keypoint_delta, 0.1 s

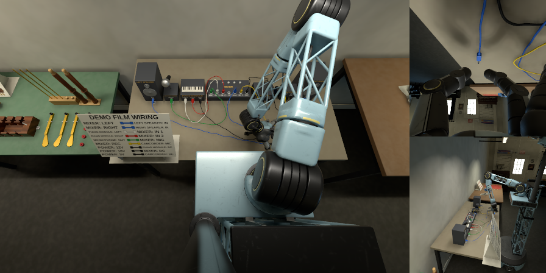R 395 1018 372, 64 76 -10, 18 -2 98, 25, tips 0 -25 176, 30 125 157, 0 23 178, -30 124 157. Base. Head 0 69. Camera 1105, 0 93 36, 100 0 0

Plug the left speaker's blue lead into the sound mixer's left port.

R503504501499500498501500498t500500500i500500500m500500500r500500500 B500500500 E500499
